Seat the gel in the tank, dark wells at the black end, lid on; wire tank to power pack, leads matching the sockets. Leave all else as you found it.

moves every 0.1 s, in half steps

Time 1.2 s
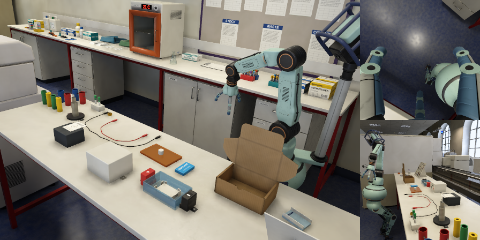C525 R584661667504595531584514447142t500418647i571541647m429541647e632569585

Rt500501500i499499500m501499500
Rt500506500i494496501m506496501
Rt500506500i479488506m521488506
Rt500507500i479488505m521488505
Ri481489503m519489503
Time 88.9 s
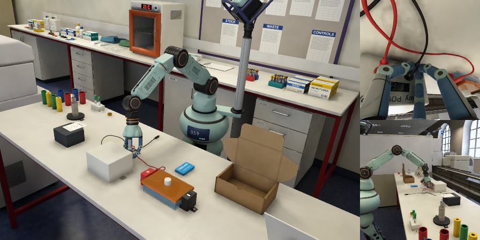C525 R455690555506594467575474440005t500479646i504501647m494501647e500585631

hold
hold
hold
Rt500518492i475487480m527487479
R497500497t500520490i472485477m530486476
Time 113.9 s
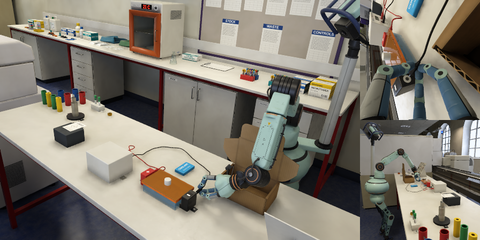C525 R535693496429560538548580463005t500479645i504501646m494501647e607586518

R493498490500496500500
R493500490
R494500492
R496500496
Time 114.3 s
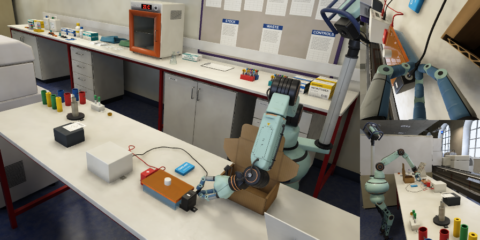C525 R534693494429560537548580463005t500479645i504501646m494501647e606587518

hold
hold
hold
Rt500526485i466482467m536482466
Rt500528484i465481464m537481463
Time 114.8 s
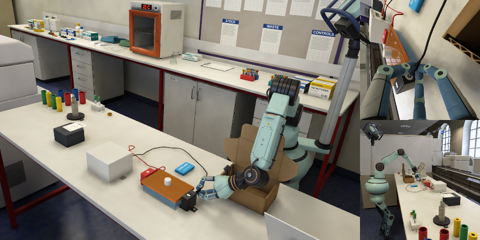C525 R534693494429560537548580463004t500480645i504501646m494501647e606587518

R498500496
R497500494t500527484
R496500493
R494500492
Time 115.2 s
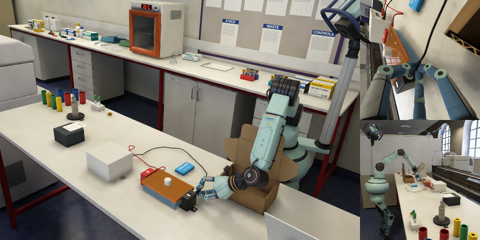C525 R533693494429560537548580463004t500480645i504501646m494501647e606588518

Rt500527484
Rm537481462
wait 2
Rt500531480i461479456m540479455
Rt500532479i461478454m541478453
R496500493
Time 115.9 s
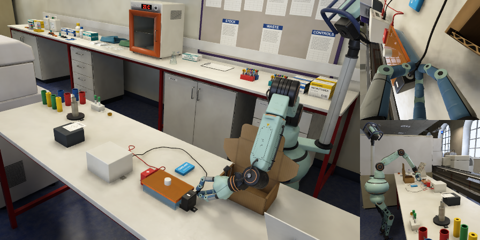C525 R533693494429560537548580463002t500482644i504500646m495500647e606588518

R494500492t500529481i461479455m541479454
Rt500523486i463481462m538480461
Rt500520489i467482468m534482467
Rt500516492i470484474m531484473
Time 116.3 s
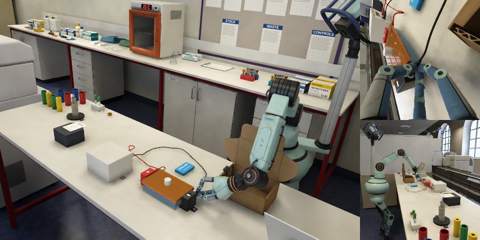C525 R533693493429560537548580463001t500484643i504501646m495501647e606588518

Rt500512494i474487479m527487478
Rt500495500i493498495m508498495
Rt500482499i502504500m498503500
Rt500484498i502504500
